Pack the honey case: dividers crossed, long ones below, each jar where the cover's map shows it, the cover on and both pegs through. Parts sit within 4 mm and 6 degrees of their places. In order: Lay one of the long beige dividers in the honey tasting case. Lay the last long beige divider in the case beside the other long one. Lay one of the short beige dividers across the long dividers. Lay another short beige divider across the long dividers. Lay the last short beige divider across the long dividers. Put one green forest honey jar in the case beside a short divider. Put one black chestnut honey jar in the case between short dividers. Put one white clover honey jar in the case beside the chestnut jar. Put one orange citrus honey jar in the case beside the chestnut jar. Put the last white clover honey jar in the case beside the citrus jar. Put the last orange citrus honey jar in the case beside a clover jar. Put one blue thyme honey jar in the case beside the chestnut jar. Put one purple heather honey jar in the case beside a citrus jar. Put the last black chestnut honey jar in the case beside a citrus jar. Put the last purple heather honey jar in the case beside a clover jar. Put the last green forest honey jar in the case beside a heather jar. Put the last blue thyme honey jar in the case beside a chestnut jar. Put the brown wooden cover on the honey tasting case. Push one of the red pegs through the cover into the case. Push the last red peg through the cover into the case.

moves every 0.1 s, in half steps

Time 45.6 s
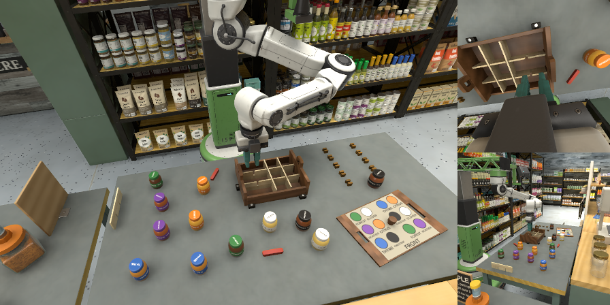C541 R510645399500600500401500483022e581587441

R388480479
R386490480
R385498478e416518394
R385504478e408516402
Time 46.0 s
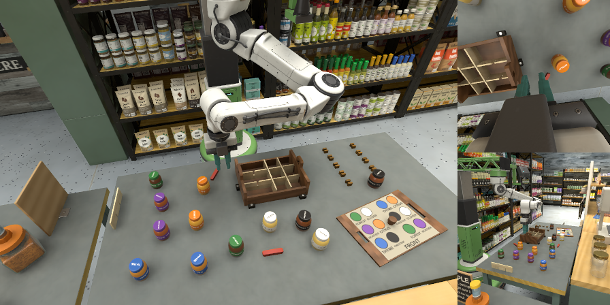C541 R483642394500600500401500483022e565591418

R387508477e403514412
R388510479
R388512479
R385514478
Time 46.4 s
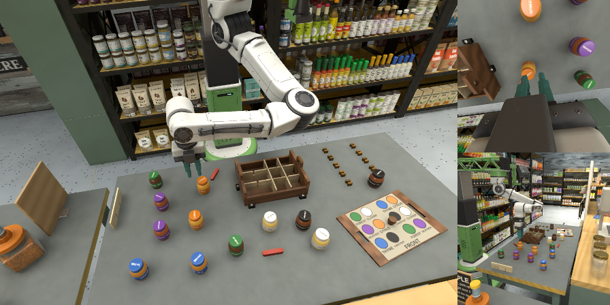C541 R459644390500600501401501483022e543594401

R385514478e393506449
R388512479e393500455
R388512479e394498463
R387514477e391498471
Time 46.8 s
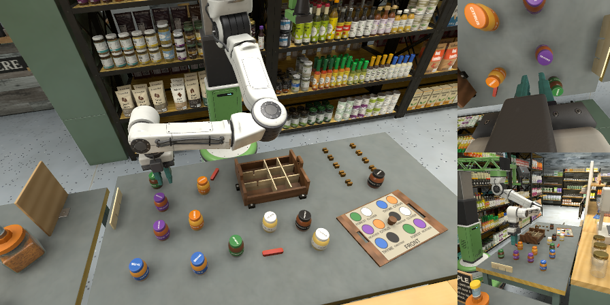C541 R435647386501600501401501483022e520595391

R386512475498502501500e391494478
R387512477e390492485
R387512477e391490493
R388514475e390488500
